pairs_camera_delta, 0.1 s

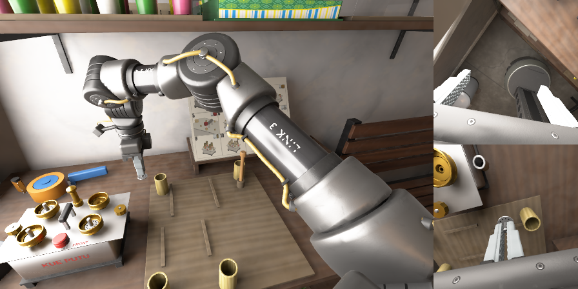R -226 75 597, 0 85 53, -21 -52 83, 7. L -502 250 88, 0 85 52, 76 -34 55, 110. Base. Head -34 32. Camera 540, 0 -85 -52

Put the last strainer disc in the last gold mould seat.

R: position x=-37 y=+6 z=-45 rotation rx=-0.2 ry=-5.1 rz=-3.2 grip=-7 | L: position x=+1 y=+0 z=+0 | base forward=+0 left=+0 turn_left=+0.0
